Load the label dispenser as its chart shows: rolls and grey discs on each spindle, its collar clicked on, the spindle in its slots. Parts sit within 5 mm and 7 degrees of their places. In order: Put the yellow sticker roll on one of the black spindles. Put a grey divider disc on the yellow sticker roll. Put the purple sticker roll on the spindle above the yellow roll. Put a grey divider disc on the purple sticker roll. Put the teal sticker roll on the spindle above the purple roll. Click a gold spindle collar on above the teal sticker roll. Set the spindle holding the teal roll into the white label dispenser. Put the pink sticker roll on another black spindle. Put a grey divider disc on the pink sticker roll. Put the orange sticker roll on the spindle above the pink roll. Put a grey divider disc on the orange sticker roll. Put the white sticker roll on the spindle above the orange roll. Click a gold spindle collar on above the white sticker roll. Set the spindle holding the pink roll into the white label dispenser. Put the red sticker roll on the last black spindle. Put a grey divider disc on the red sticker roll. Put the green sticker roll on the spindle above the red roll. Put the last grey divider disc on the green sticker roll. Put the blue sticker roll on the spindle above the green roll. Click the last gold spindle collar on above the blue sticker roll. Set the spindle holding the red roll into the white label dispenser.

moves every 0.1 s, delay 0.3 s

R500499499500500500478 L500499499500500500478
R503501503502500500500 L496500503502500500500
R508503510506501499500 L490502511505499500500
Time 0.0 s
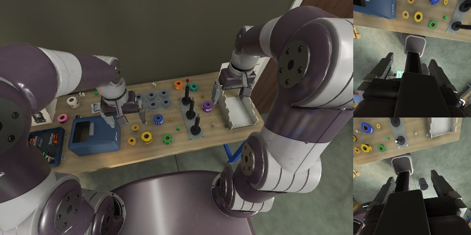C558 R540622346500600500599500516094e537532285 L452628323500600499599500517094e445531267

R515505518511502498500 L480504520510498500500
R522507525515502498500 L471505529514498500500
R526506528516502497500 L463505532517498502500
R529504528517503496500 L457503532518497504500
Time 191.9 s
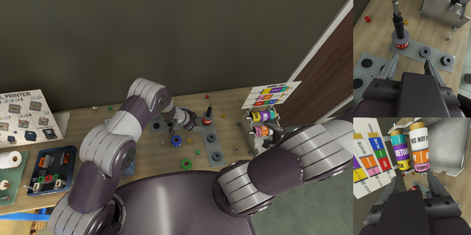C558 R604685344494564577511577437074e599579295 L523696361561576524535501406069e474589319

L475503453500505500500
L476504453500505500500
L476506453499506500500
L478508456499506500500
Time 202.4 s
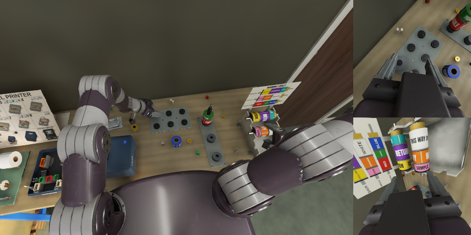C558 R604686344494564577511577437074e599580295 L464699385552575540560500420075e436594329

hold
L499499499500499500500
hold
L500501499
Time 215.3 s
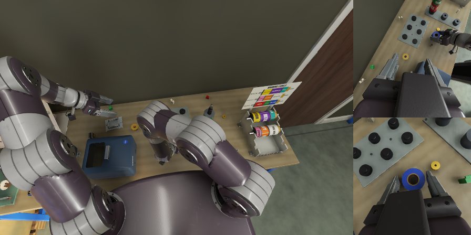C558 R493720349523575561593500465071e479607314 L422660360559576527541500409069e411562306

hold
hold
R501499499500500500494
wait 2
R502491500
R504481501500499500500
R508470504500498500500
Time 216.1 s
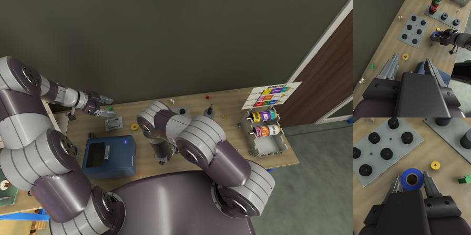C558 R493720349524576561593500464055e479607314 L422660360559576527541500409069e411562306

R514461508500497500500
R520457512500496500500
R523457515501496500500
R526458517501496500500
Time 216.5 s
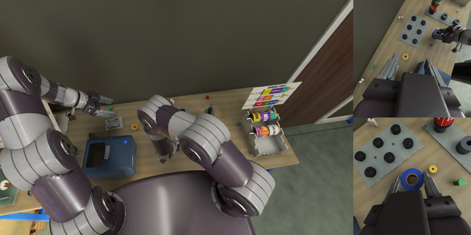C558 R495712350522576562594500466055e482599314 L422660360559576527541500409069e411562306

R527459517500496500500
R528460518500496500500
R530462519501496499500
R531464520501496499500
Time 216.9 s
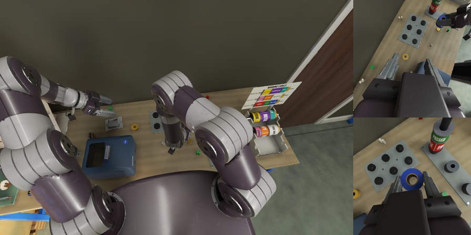C558 R504694357517576563596500473055e495581319 L422660360559576527541500409069e411562306

R532466521500496500500
R534471523500495500500
R536476524500495500500
R535485523501496500500
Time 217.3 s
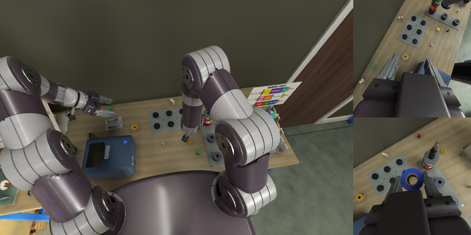C558 R516677365513576564598500480055e513564320 L422660360559576527541500409069e411562306

R532494521501497500500
R524501516500498500500
R516503510500499500500
R508502504
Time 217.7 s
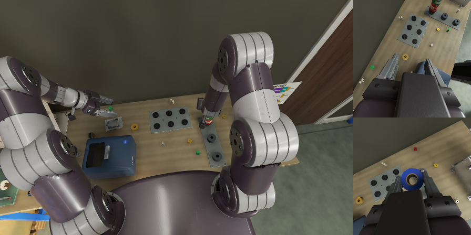C558 R531667376508576565599500488055e530556319 L422660360559576527541500409069e411562306

hold
hold
hold
hold
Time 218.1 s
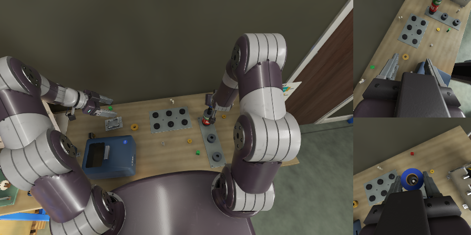C558 R539668382506576565599500490055e536558321 L422660360559576527541500409069e410562306

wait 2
R499499499
hold
R500499499
hold
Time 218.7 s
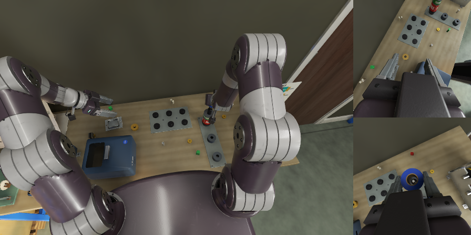C558 R539668382507576565599500490055e536558321 L422660360559576527541500409069e411562306

hold
R500508499504499499500
R500516498508499498500
R500519498509500498500
R500518497508500499500
